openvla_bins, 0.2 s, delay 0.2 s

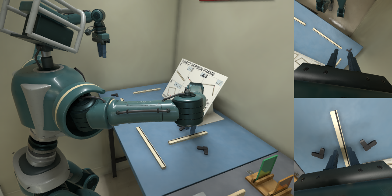R 208 152 914, -1 90 43, -39 -40 83, 31. L -255 -245 1081, -1 90 44, -68 -32 65, 31. Base. Camera 1436, 1 -90 -44

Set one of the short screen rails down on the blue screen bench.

128 138 133 128 128 128 72 128 128 128 128 128 128 72 128 128 128
